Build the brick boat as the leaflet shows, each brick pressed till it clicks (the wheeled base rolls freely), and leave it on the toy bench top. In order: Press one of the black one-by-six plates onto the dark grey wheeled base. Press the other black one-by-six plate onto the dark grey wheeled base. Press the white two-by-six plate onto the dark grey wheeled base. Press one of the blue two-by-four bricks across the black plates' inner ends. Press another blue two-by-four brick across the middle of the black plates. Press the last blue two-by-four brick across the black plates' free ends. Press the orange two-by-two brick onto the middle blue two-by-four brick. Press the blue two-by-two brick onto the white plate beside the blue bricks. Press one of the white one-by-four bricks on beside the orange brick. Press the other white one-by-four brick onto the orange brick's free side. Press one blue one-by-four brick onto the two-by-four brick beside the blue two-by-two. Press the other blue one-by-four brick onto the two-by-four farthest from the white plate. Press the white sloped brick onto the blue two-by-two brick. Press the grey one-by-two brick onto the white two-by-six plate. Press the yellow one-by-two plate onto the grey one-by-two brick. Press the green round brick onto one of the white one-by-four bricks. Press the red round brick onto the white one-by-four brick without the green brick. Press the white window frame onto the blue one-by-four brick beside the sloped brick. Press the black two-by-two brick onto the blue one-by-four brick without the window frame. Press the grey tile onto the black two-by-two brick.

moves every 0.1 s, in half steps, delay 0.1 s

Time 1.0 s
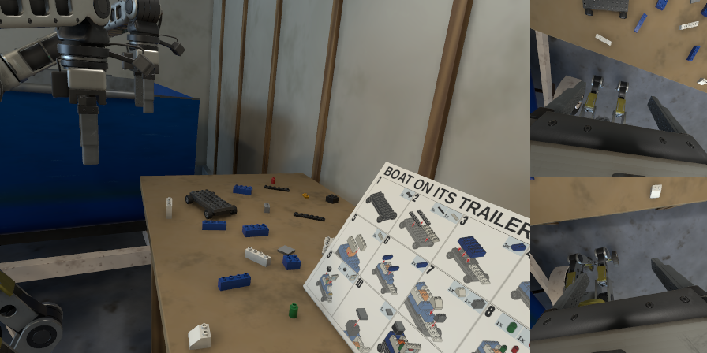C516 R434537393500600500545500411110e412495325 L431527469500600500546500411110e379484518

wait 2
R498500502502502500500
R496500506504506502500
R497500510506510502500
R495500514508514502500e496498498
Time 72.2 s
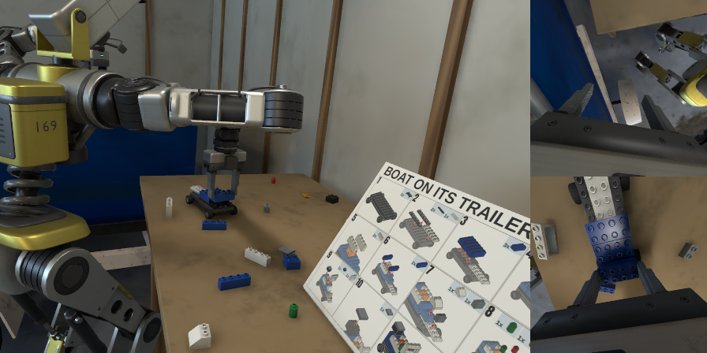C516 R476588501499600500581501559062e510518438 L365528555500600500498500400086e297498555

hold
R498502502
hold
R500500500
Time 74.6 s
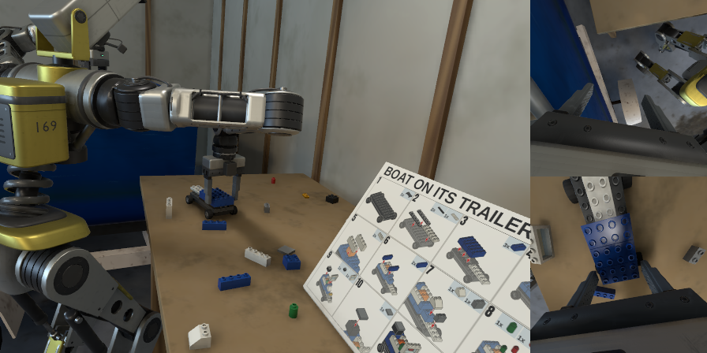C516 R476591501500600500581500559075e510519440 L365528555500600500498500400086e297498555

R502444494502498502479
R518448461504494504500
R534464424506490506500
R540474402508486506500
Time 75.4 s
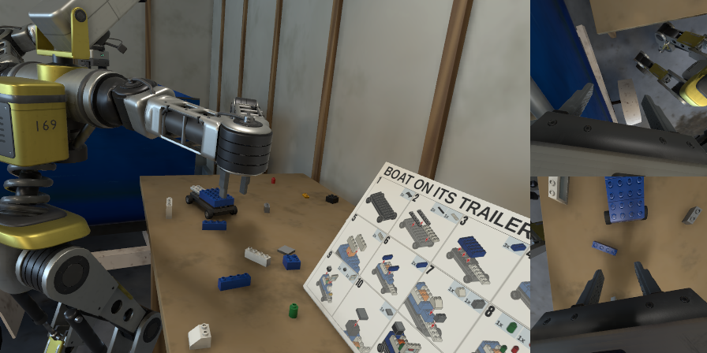C516 R487577475492599509572499569054e491532398 L365528555500600500498500400086e297497555

R545494385506486508500e398510428
R547498385506488508500e410476441
R547502385504488508500e427454456
R548504387504488506500e442460469
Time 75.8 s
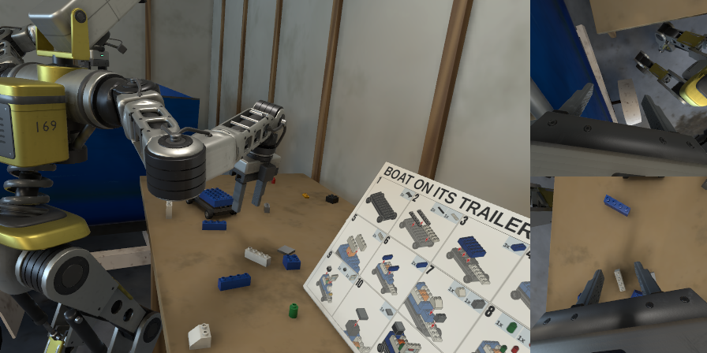C516 R498576447484598514564500577054e465532379 L365528555500600500498500400086e297498555

R548506387504490506500e459462480
R548508387504490508500e473470488
R546510387504490506500e488468495
R539518386502492506500e494470496
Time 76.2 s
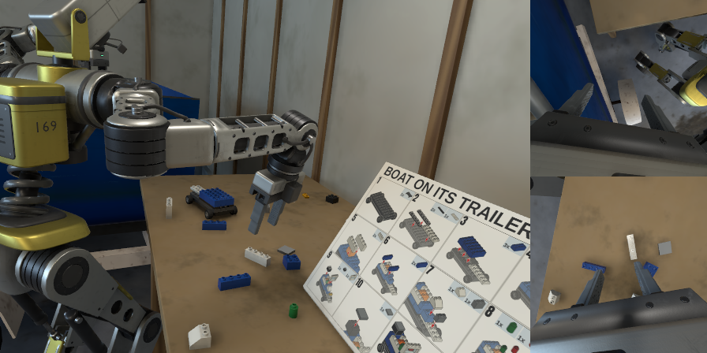C516 R508577422477596516558500581054e458525376 L365528555500600500498500400086e297497555

R535524386502496504500
R529528384502500502500
R521532383500506502500
R513532383498516502500
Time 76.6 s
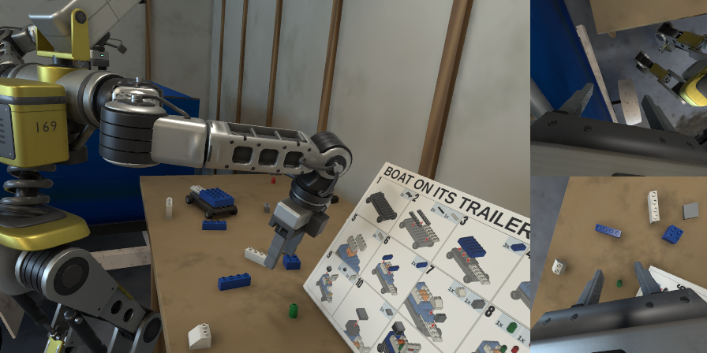C516 R515582396474595519557499582054e458524376 L365528555500600500498500400086e297498555

R509532383498522500500
R508530387500526500500
R508528397500526500500
R505524420498520500500
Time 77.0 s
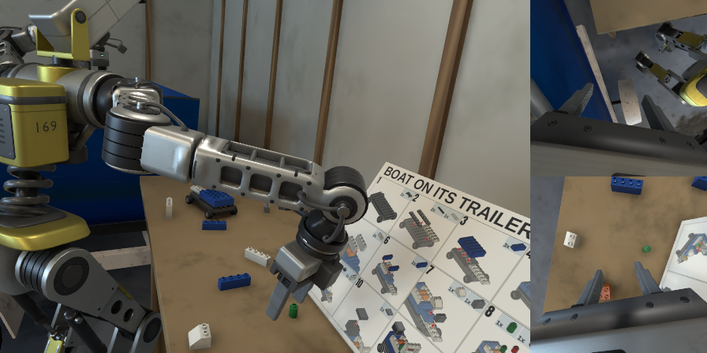C516 R516589370477594524570499571054e461527377 L365528555500600500498500400086e297498555

R505516444498514500500
R504510464498510500500
R503508478498506500500
R501504488
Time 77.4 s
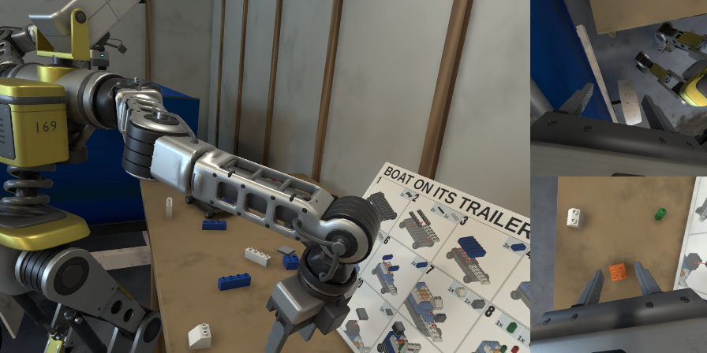C516 R517591359479594526577499564054e465528379 L365528555500600500498500400086e297498555

hold
hold
hold
hold
R500516502
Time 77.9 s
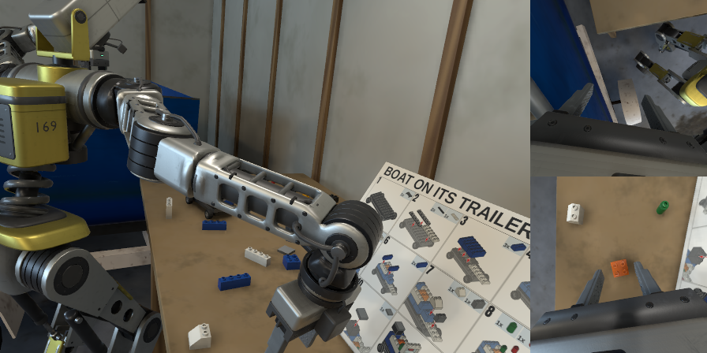C516 R517592358480595525577500563054e466529379 L365528555500600500498500400086e297498555

R500530504500498500500
R500534504
R500532502498498500500
R500524500
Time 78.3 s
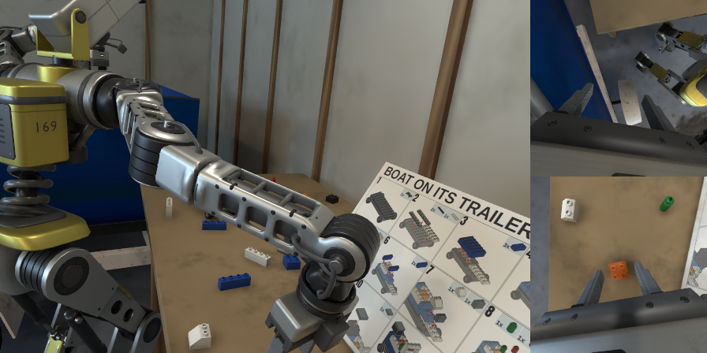C516 R517597359479595525577500564054e467531380 L365528555500600500498500400086e297498555

R500514500
R500506500
hold
hold
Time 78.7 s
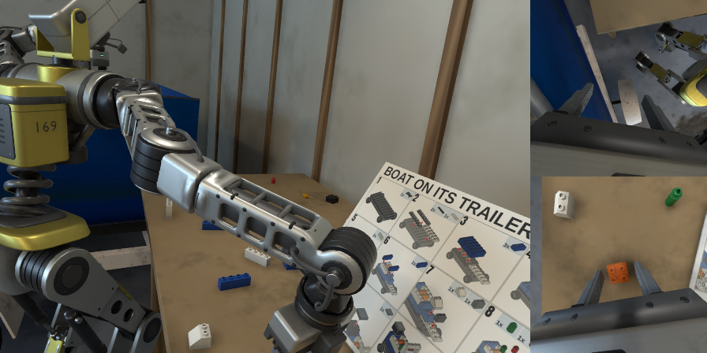C516 R517601359479595524577500564054e467533380 L365528555500600500498500400086e297498555

R500500500500500500460
R500500500500500500460
R500500500500500500460
R500500500502500500490
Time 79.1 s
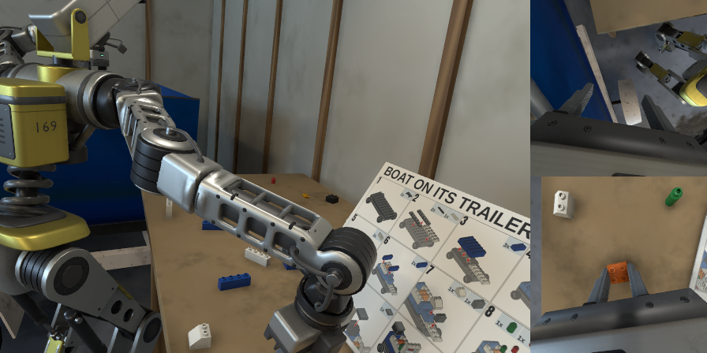C516 R517601359479595524577500564030e467533380 L365528555500600500498500400086e297498555

R500500500502500500490
R500500500500500500490
hold
R500500500
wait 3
R498478508500498502500
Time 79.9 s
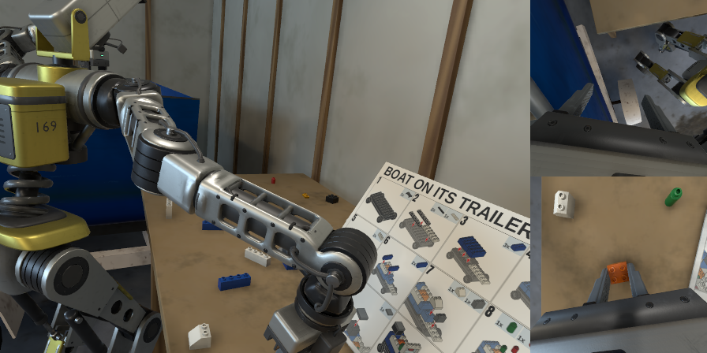C516 R517601359479595525577500564030e467533380 L365528555500600500498500400086e297498555

R495458522502496502500
R489458559504490504500
R479468595508482508500
R476470614509478510500e475464487
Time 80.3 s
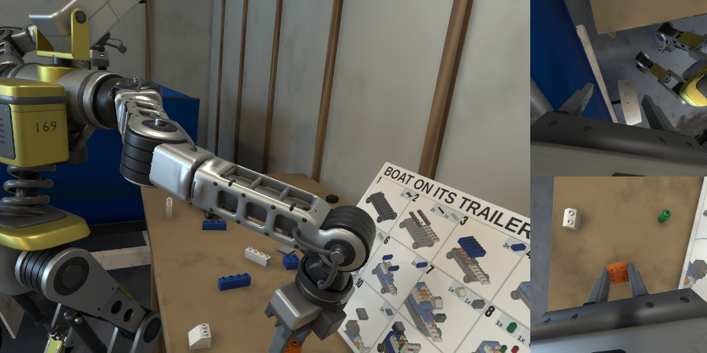C516 R515593368476594525573500569030e460529377 L365528555500600500498500400086e297498555

R475468618511480509500e490452493
R473472620509482510500e498454498 Le498496498
R473476620509484510500e504468502
R473480620506490508500e504488502
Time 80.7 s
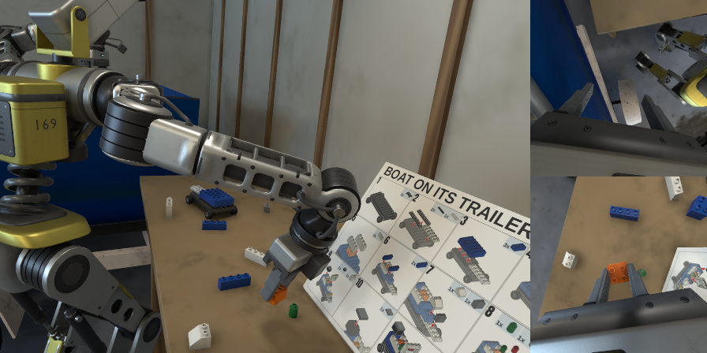C516 R510588390467591526562501578030e459521376 L365528555500600500498500400086e297497555

R471482620e500496500
R467488620500502498500e500496500
R465494618498508494500
R465496618498514494500
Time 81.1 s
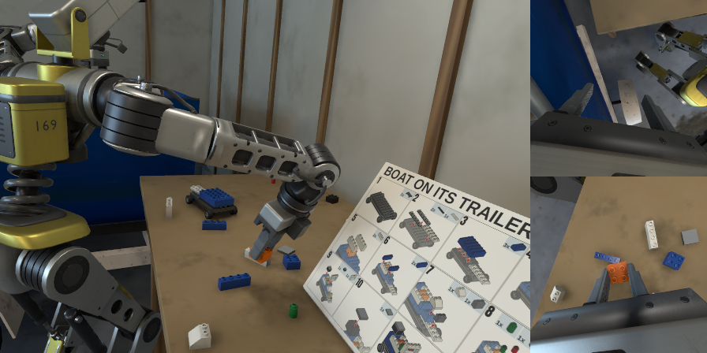C516 R503584420464590526559501580030e459518376 L365528555500600500498500400086e297497555

R465496618498516494500
R463496618496516492500
R463498618496514492500
R465498616496514494500e564500530
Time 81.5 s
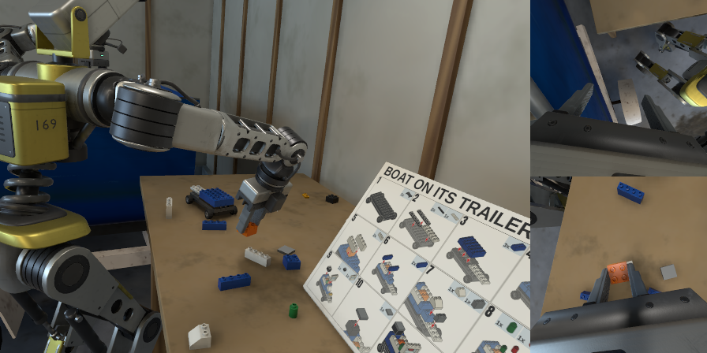C516 R496583443471592526567501574030e463517378 L365528555500600500498500400086e297497555

R465496616496516494500e574506540
R463496616494516494500e589510557
R461496616494514494500
R463496616496514494500
